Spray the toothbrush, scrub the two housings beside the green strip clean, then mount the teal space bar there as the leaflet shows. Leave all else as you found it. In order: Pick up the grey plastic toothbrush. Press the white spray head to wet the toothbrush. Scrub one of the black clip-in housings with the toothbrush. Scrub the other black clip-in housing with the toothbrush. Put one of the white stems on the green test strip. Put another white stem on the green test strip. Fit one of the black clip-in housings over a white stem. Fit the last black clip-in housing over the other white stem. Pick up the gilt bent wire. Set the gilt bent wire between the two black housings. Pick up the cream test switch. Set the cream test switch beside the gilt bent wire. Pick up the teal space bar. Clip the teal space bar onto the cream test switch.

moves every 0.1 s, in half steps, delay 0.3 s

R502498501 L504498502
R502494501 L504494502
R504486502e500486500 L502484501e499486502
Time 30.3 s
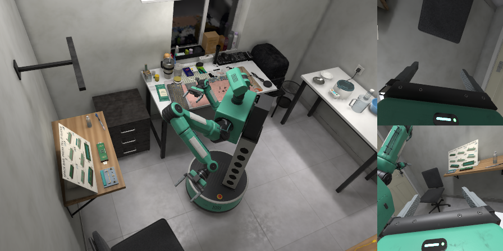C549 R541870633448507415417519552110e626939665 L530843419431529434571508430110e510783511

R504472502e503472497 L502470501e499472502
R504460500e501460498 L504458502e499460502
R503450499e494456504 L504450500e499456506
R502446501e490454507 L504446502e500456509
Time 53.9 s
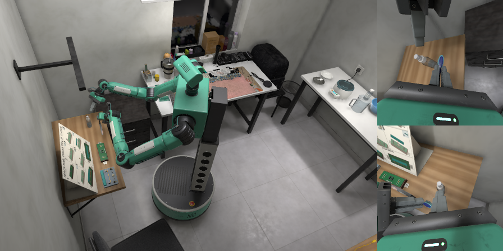C549 R360884594463577447418500557000e466874643 L374894588435565538576558531007e445861480

R496510489 L499494497499500502500
R503516499
R502520501
R502522501
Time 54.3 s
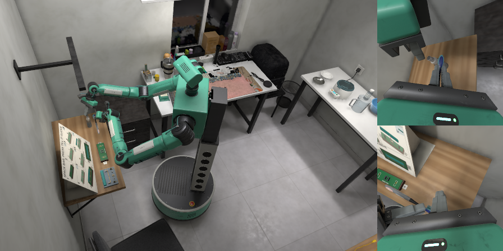C549 R354885584474587457414500552000e455863633 L369890585429562535571564530007e443859479

R503520499
R504522500
R504522502
hold
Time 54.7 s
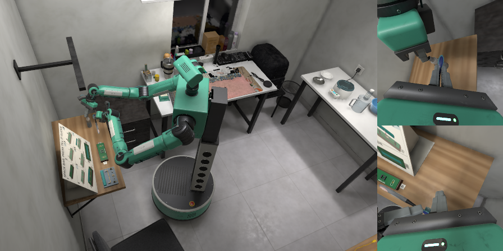C549 R353888584474586457414500552000e455864633 L369889585429561535570564530007e443859479

hold
hold
hold
L499498502
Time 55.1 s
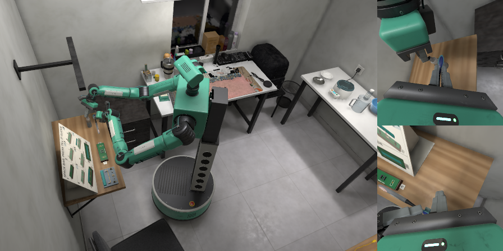C549 R354889584473586457414499552000e456864633 L369890585429561535570564530007e443859479

hold
L499500502
hold
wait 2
R504530502
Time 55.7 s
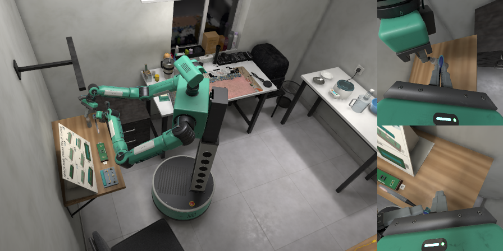C549 R354889584473586457414499552000e456864633 L369890585429561535570564530007e443859480

R504538502
R504546502
R504548502 L498500499
R504534502
R504518502
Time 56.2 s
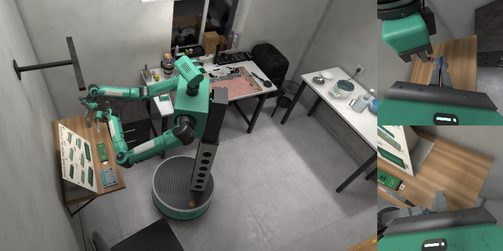C549 R353889584472586456414499552000e456864633 L369889585429561535570565530007e443859480

R504502502
R504490502e495494491
R504488500
R505490498
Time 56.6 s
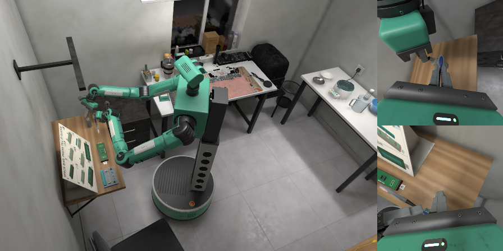C549 R353889584473586456414499552000e456864633 L369890585429561535570564530007e443859480

R505506498
R503518499
R502526501
R502534501
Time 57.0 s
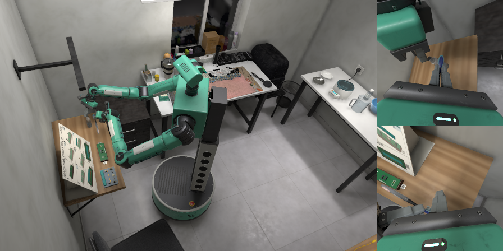C549 R354888584474587457414500552000e455864633 L369890585429561535570564530007e443859479

R504544502
R504552502
R503552503
hold
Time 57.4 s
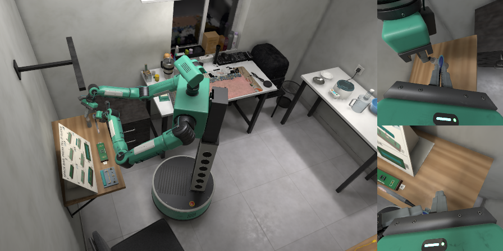C549 R354889584472586457414499552000e456864633 L369889585429561535570565530007e443859479

hold
R504550502
hold
R505542502
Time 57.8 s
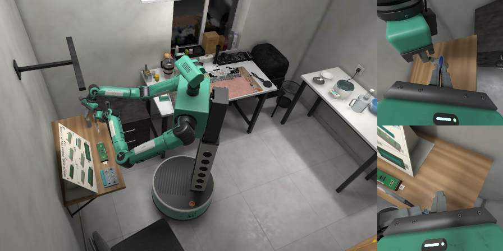C549 R353889584472585456414498552000e456864633 L370889585429561535570565530007e443859480

R505532502 L498500499
R504516502 L506502487502496496500
R503496503502500495510 L517502468505490494500
R505478513502500496508 L530502443511484490500
R505462528503502499520e493488510 L542500422514478484500
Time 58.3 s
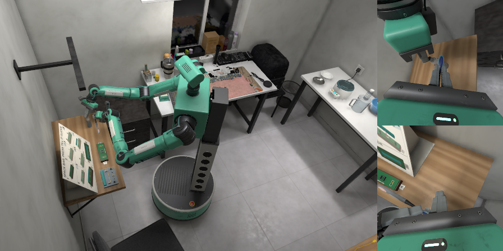C549 R354889584472585456414499552000e456864633 L369890585429561535570564530007e443859480

R507450558e496486524 L549498412515476482500
R508456580500500500517 L551500411516474483500
R506460593 L549504412516472485500
R504464594500500500515 L549506412514472484500e543512434
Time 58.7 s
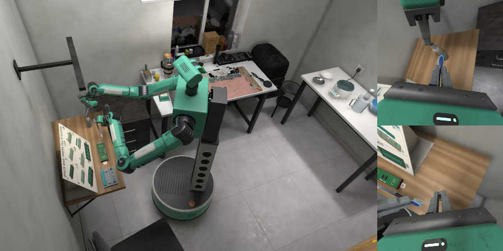C549 R353885587474587457415500552018e455863635 L375891574430565531571556542007e448863470

R504464594 L548506410514472484500e544506432
R505464590501500498514 L548506410516472485500e548506434
R506462588 L548506410516470485500e551504435
R504466583500500500505 L548504410515470487500
